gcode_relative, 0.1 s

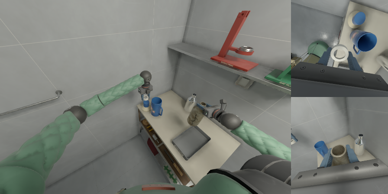R 543 -518 386, 94 6 -34, 6 -100 0, 41. L 743 -139 337, 0 0 -100, 36 -93 0, 50. Base. Camera 143 -23 915, 72 -14 -68, -19 -98 0

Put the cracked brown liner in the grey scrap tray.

T1 G91 G1 X-15.0 Y-13.5 Z-11.7 A0.0 B-0.1 C-1.1 S32.9
T2 G91 G1 X-0.5 Y0.1 Z0.4 A0.0 B0.0 C0.0 S45.9
